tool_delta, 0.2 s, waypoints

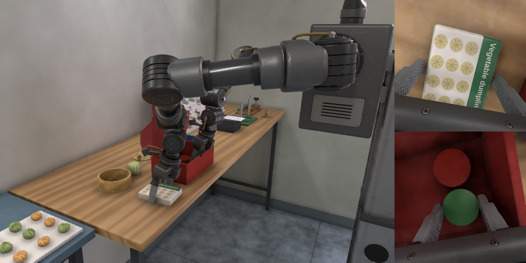R 3 511 1204, -30 94 16, 47 0 88, 56. L -120 528 944, -25 96 11, 39 0 92, 110. Base. Camera 549, 0 31 95, 100 -2 0

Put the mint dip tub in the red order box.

R501500501500500499510 L500500500500500500460 B500500500
